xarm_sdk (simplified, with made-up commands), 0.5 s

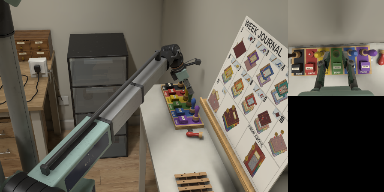R 458 844 969, 46 13 -88, 27 -96 -1, 36. Base. Camera 402 -551 1788, -10 84 -53, 99 14 3
arm.set_servo_cartesian([457.6, 844.4, 968.8, -179.5, -28.7, 15.2])
arm.set_gripper_position(315)
base.move(0.0, 0.0, 0.0)

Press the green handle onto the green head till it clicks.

arm.set_servo_cartesian([461.1, 845.8, 978.0, -180.0, -8.4, 15.5])
arm.set_gripper_position(0)
base.move(-0.2, -0.1, 0.0)
